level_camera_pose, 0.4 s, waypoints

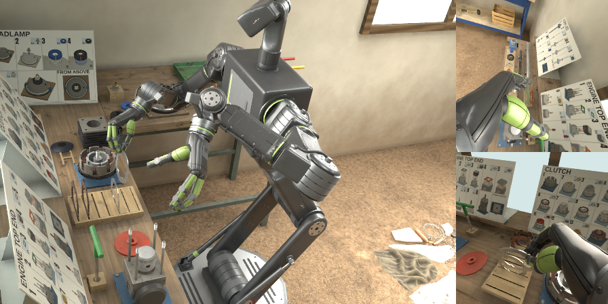R -210 997 1385, 5 81 -58, -89 -23 -40, 0, tips 15 41 124, 23 53 125, 7 53 125, -10 41 58, -21 40 52. L -44 756 933, -74 61 -29, -55 -29 78, 96, tips 15 12 123, 21 -106 124, 4 -106 125, -13 -107 122, -28 -104 102. Base. Camera 1186, 8 57 82, 99 -14 0
R448749596505581442411477460000t500500500i500500500m500500500r500500500l500500500 L489689483426561471445471578096t500500500i500500500m500500500r500500500l500500500 B500500500

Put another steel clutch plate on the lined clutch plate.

R444746603488572432424449459000t502512495i499493497m499494497r499501498l500501499
